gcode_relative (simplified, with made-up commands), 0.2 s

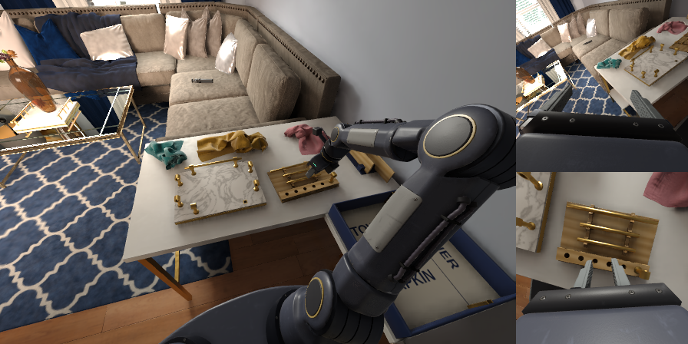R 463 -392 105, 30 9 -95, 27 -96 0, 34. L 377 442 370, 81 -41 -42, -56 -73 -38, 110. Base. Head -19 47. Camera 46 -26 669, 64 -22 -74, -33 -94 0

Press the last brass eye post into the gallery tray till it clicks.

T1 G91 G1 X-3.5 Y-48.9 Z0.8 A-0.3 B0.2 C-7.6 S34.3
T2 G91 G1 X-0.1 Y-0.4 Z0.2
